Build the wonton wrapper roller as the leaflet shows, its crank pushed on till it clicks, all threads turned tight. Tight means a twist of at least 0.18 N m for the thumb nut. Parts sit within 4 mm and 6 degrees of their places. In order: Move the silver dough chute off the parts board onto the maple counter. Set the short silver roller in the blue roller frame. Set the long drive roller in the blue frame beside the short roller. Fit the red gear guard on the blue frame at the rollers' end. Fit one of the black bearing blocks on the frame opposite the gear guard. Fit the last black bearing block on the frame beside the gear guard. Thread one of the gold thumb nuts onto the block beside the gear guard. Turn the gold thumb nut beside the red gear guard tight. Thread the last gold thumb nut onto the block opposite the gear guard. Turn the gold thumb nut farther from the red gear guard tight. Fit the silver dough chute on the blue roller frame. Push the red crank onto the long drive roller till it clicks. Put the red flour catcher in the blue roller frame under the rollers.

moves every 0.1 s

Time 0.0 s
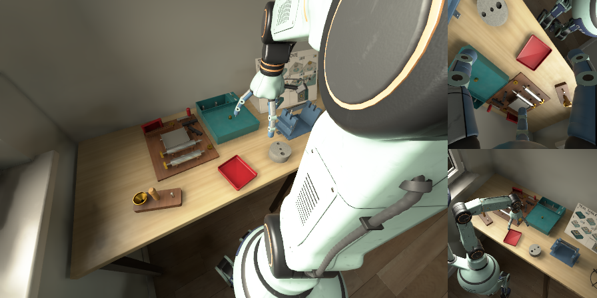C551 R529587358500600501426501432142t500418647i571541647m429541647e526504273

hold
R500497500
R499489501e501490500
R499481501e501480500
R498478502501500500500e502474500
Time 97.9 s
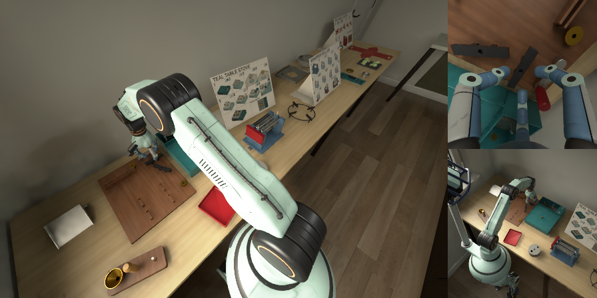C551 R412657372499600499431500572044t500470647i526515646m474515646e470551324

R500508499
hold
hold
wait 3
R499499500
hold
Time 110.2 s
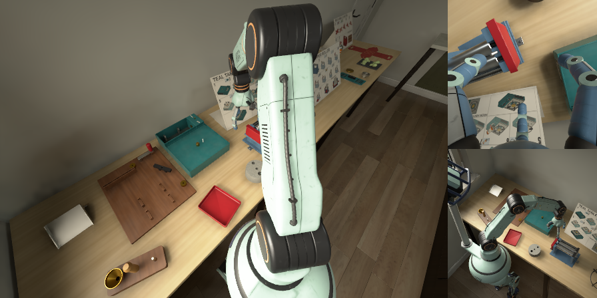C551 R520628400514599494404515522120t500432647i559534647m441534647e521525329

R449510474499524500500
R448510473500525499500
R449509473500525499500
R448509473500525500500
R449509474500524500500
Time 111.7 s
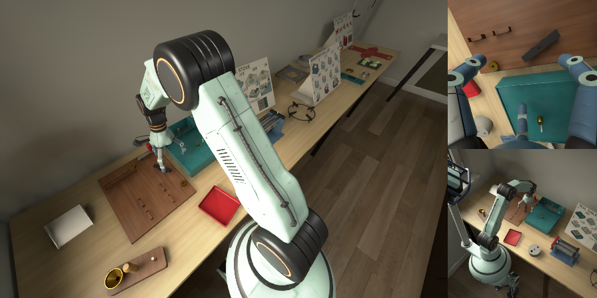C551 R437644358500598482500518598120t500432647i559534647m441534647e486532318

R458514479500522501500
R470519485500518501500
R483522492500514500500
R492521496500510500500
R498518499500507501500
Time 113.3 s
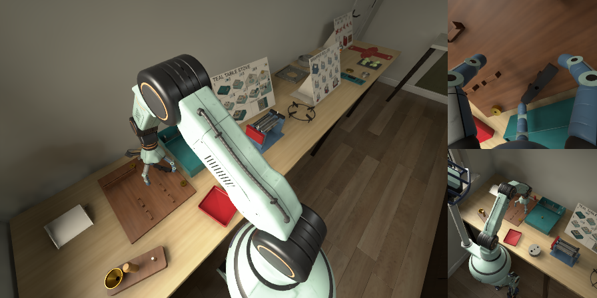C551 R423661352493598484534518592120t500432647i559534647m441534647e476541320

R500503500
hold
hold
Rt500507500i496498500m505497500
Rt500513500i490495500m511494500
Ri490494500m511494500
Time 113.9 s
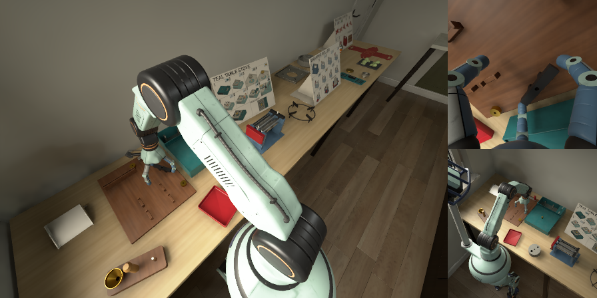C551 R423661352493598484534518592109t500439647i555532647m446531647e476541320

Rt500507500i490494500m511494500
Rt500503500i501501500m500501500
Rt500503500
Rt500501500i499501500m502501500
Rt500497500i493497500m507496500
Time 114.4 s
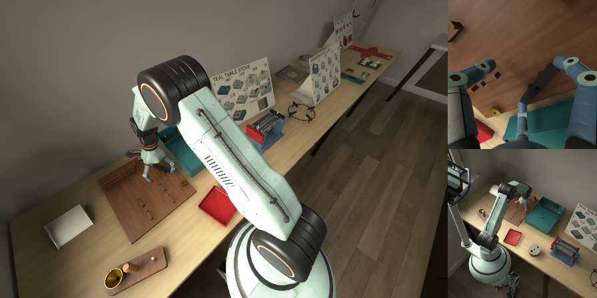C551 R423661352493598484534518592100t500447647i553530647m449530646e476541320

Rt500500501i488494500m512493500
Rt500503500i486492500m514492500
hold
hold
Rt500501500
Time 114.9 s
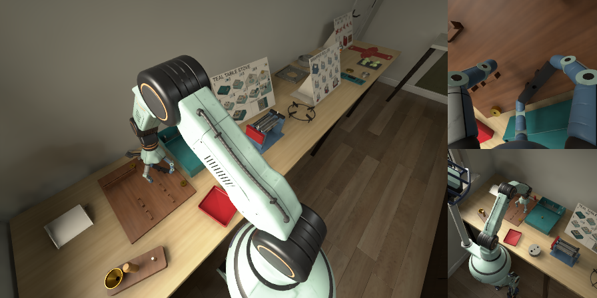C551 R423661352493598484534518592093t500448647i552525647m450524647e476541320

Ri486497500
hold
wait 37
R500494500500499500500
R500488500
R500482500500498500500
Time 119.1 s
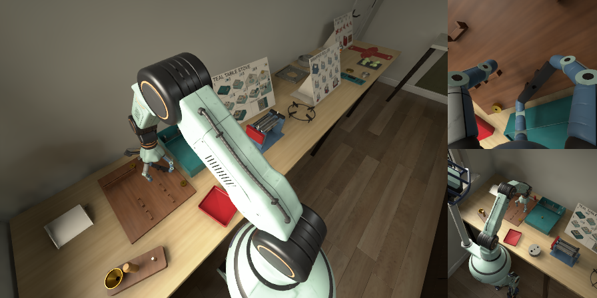C551 R423658352493598483533518593093t500449647i551525647m450523647e477540319

R500478500500497500500
R500470500500495500500
R501463501500494500500
R507453503500489500500
R516448507500484500500
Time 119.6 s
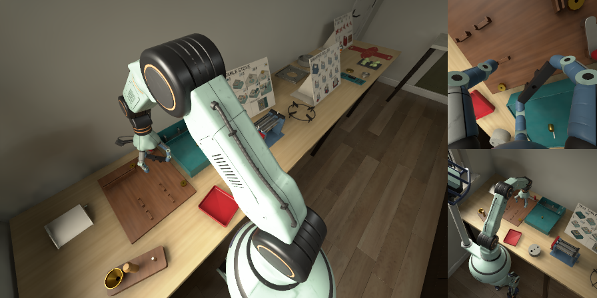C551 R425638352495598483518517597093t500449647i551525647m450523647e482532315

R531460514499477499500
R544476520499471499500
R552488523499468499500
R555494524500468499500
R555497524500468499500
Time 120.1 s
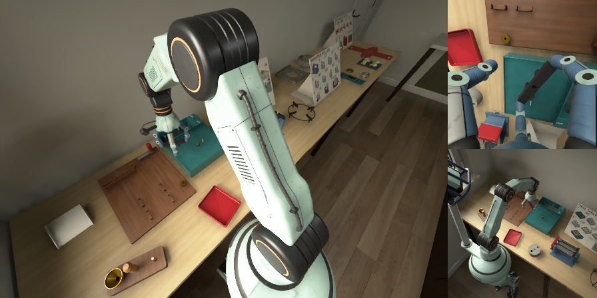C551 R451627363505598484466517592093t500449647i551525647m450523647e494524314

R555498524500467499500
R556498524500467500500
R557498524500468500500
R556499524500468499500
R555499524500467499500
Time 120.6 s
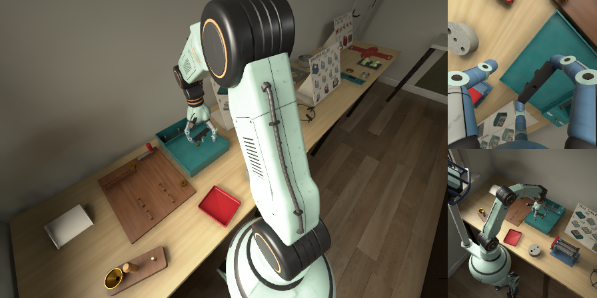C551 R481626376514599490419517556093t500449647i551525647m450523647e505520316

R555498524500467499500
R556498524500468499500
R557498524501468499500
R556499524501468499500
R556498524500467499500
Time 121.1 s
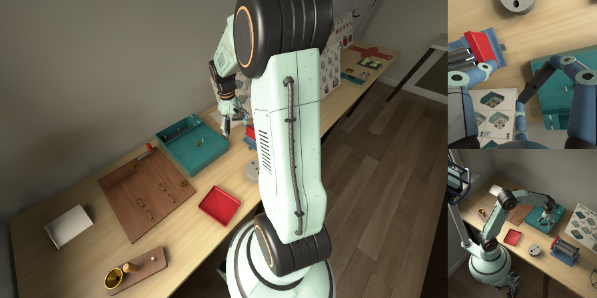C551 R509625388518598499402518506093t500449647i551525647m450523647e516518317

R555498524500468500500
R556499525501468500500
R555499524501468500500
R545500519501473499500
R535502515501478499500
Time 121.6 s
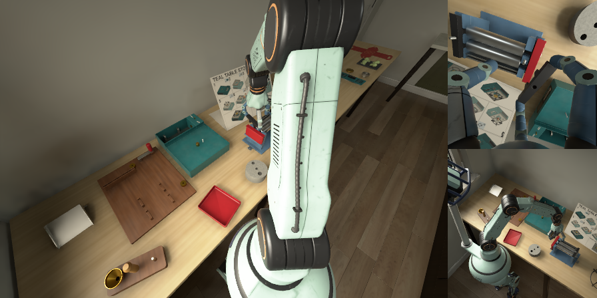C551 R539624401515598510416518448093t500449647i551525647m450523647e526518319

R524505510500483499500
R515507506500487500500
R507509503501490500500
R502510501501493500500
R500507500500496499500
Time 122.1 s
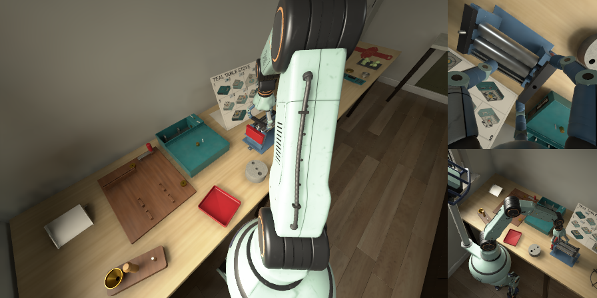C551 R545628403513598513428518433093t500449647i551525647m450523647e530519322

hold
R500500500500500500500
hold
hold
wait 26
R499503501498500502500
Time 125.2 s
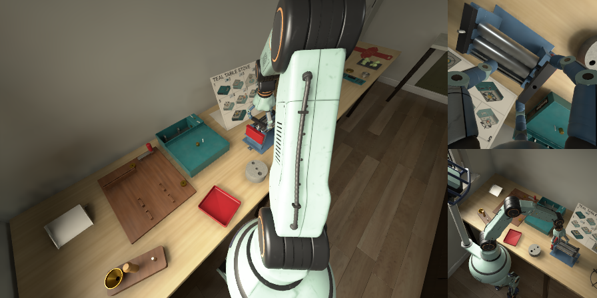C551 R545628403513598513429519432093t500449647i551525647m450523647e530520322

R498505502496499504500
R499507502497499504500
R500506501499500502500
R500506500
R500504499
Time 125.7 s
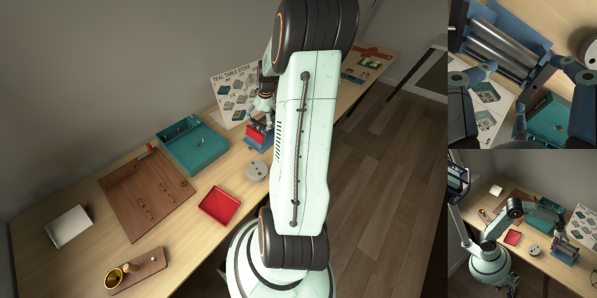C551 R544631404509599510429513431093t500449647i551525647m450523647e531522325

R500504500
R500503500
R500503500
R500503500
hold
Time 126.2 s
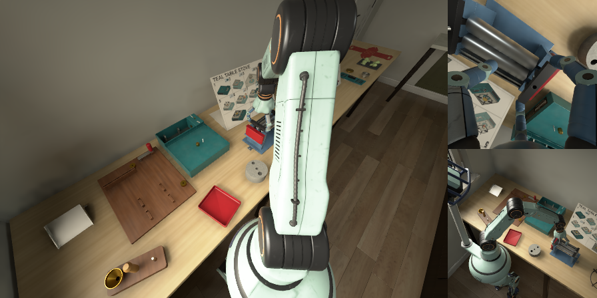C551 R544633403509599510429513431093t500449647i551525647m450523647e531522326

R500501500
hold
hold
hold
R500502500
R500505500
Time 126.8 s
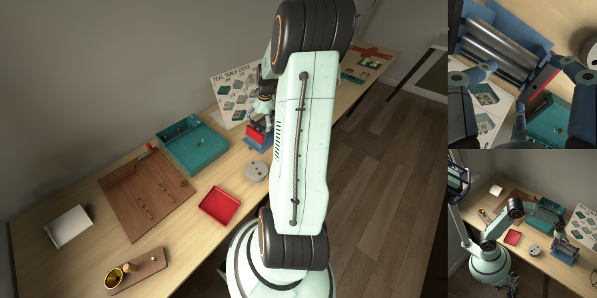C551 R544634403509599510429513431093t500449647i551525647m450523647e531523326

R501507500
R501507500
R500506500
R500505500
R500504501500500499500
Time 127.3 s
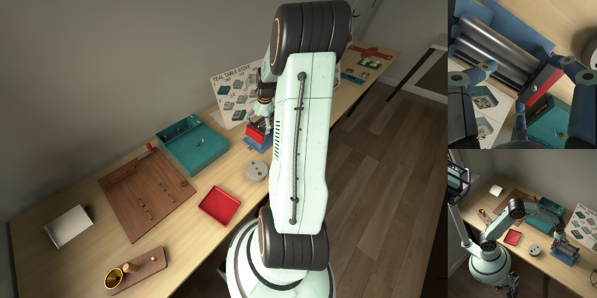C551 R545637404509599510429513431093t500449647i551525647m450523647e531524328

hold
R500501500
hold
hold
hold
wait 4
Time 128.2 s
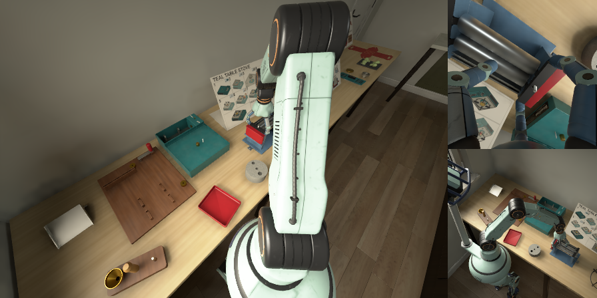C551 R545638404510599510429514431093t500449647i551525647m450523647e531524328

Rt500499500i489497500m511498500
Rt500493500i496501500m503502500
Rt500487500i504506500m495507500
Rt500487500i506507500m492508500
Ri506508500m493509500
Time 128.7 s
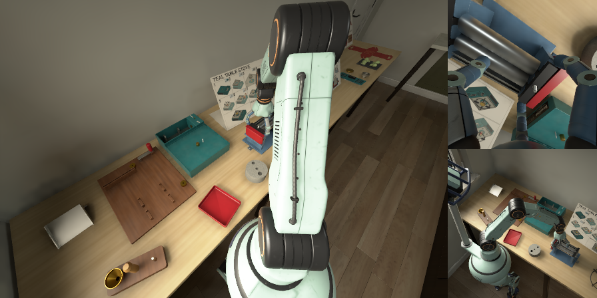C551 R545638404510599510429514431111t500436647i556530647m445530647e531524328

Ri503505500
Ri501502500m499502500
hold
R500499500
R500497500m501501499
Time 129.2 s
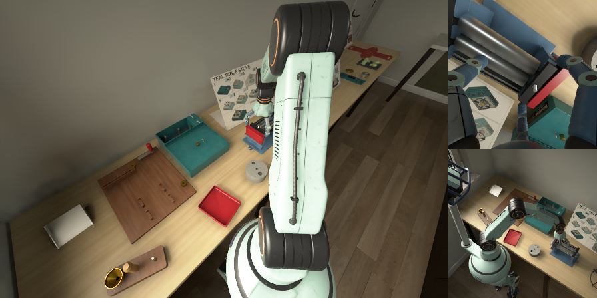C551 R545638404510599509429514431117t500434647i558533647m442533647e531524328

R500494500
R500491500
R500487500
R500483500
R500478500499500500500t500511500i491495500m511493501
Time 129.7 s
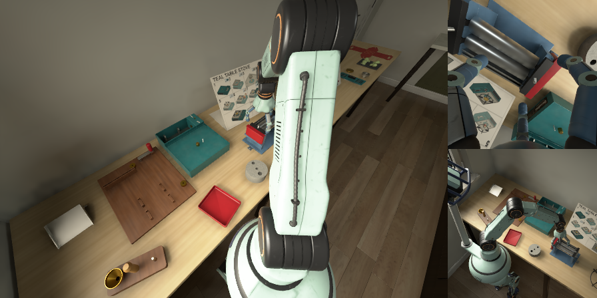C551 R545631404510599509429514431116t500434647i557533647m444533646e531522326

R499473500
R491475494499501501500t500509499i491495499m511493500
R475484482499502502500t500505500i491494500m510494500
R462497473499503501500t500504500i490494500m510494500
R456508468499503501500t500505500i490494500m510494500
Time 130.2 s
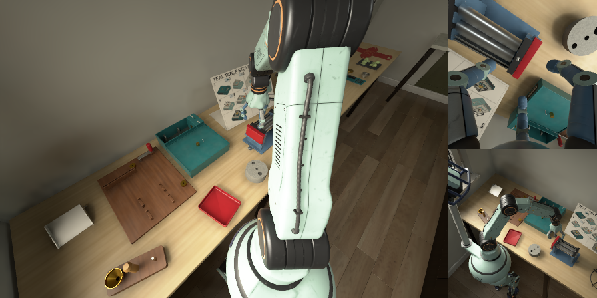C551 R535623397508599508427512433084t500447647i544525647m459524647e527517317

R453514466498503502500t500507500i490494500m510494500
R454515466498503502500t500510500i489494500m511494500
R454516467t500512500i489494500m506497500
R454516467499502502500t500512500i495497500m505497500
R454516466498503502500t500512500i495497500m503498500
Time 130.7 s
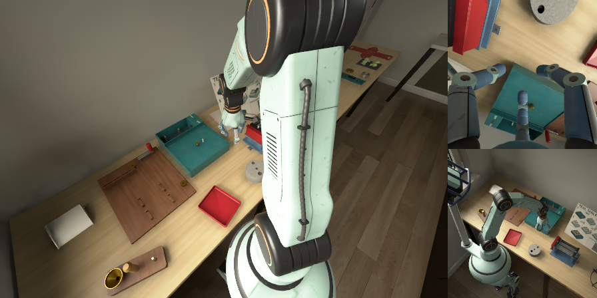C551 R509631379506600506423509436054t500462647i529517647m472517647e519513310

R453516465498503502500t500502499i496497499m505497499
R453516466499503502500t500505498i490494497m509494497
R454515467499503502500t500503499i498499499m502499499
R453516466498503502500t500506499i496498499m504498499
R453517466498503502500t500501501i504502501m496503501
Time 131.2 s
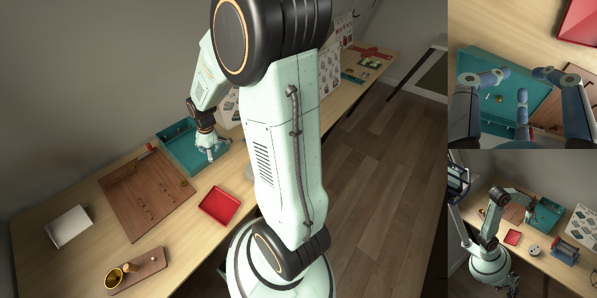C551 R481641358504600503419505441037t500471645i522513645m479513645e509514306

R453516467498503502500
R454516467498502503500i503502501m496502501
R455517467499502503500m498501501
R458519470499503502500
R467521477
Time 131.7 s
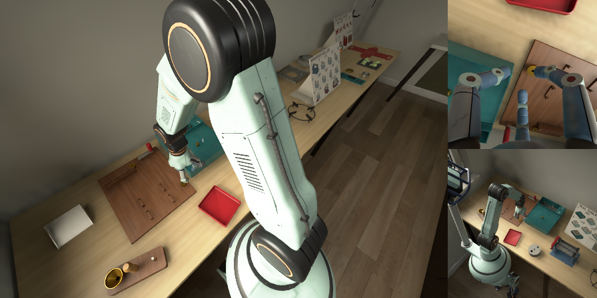C551 R459649343502600501417502445044t500470646i525515646m474515646e496518305

R478524486499501502500
R489523493499501502500
R497520497
R499514499
hold
